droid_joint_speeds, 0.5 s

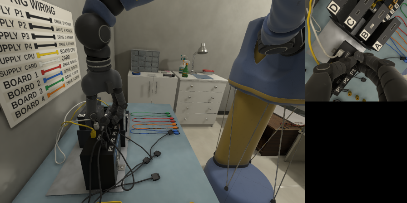R joints 119 36 105 79 58 38 21, 380 -1005 980, -17 4 -99, -60 79 13, 0, tips 0 -11 176, 15 4 177, -15 12 178. Torso joints 681. Base. Camera 787 -902 1231, -91 9 -41, 7 100 7

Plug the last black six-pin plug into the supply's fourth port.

[-0.02, 0.01, 0.02, -0.01, -0.01, -0.01, 0.00, 1.00, 0.000, 0.005, -0.002, 0.000, -0.002, -0.001, 0.000, -0.002, -0.001, 0.000, 0.000, 0.000, 0.000]
